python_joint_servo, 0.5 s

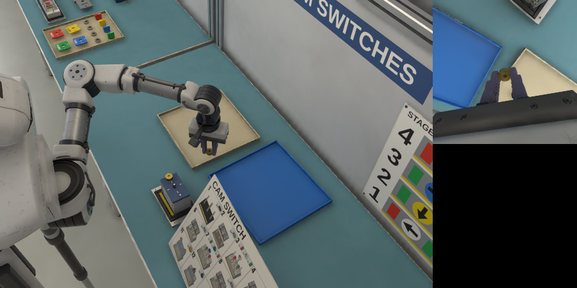R joints -76 108 85 113 -108 -87 -93, 664 130 110, 1 1 -100, -82 57 0, 20. Torso joints 644. Base. Camera 402 -658 1153, 22 60 -77, 94 -34 0
arm.servo_j([-1.326, 1.885, 1.480, 1.980, -1.880, -1.524, -1.630])
arm.gripper.move(0.020)
torso.move(0.644)
base.move(0.000, 0.000, 0.000)

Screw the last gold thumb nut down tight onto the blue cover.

arm.servo_j([-1.374, 1.886, 1.310, 2.303, -1.974, -1.549, -2.438])
arm.gripper.move(0.017)
